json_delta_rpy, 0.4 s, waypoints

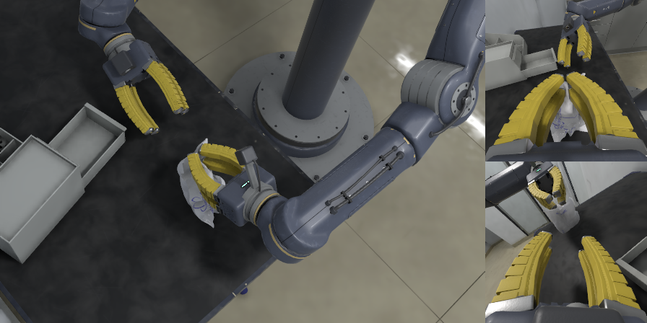R 675 28 80, 21 96 -21, 79 -29 -54, 51. L 706 141 124, -7 -93 -37, -100 7 0, 3. Camera 1103 449 1115, -40 -22 -89, -68 73 12

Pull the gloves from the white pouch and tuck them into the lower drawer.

{"right": {"position": {"x": 3.1, "y": 5.4, "z": 3.4}, "rotation": {"roll": -2.7, "pitch": -16.0, "yaw": 5.6}}, "left": {"position": {"x": -0.4, "y": 3.7, "z": 10.2}, "rotation": {"roll": -1.9, "pitch": 0.3, "yaw": 0.0}, "grip": 0.00}}
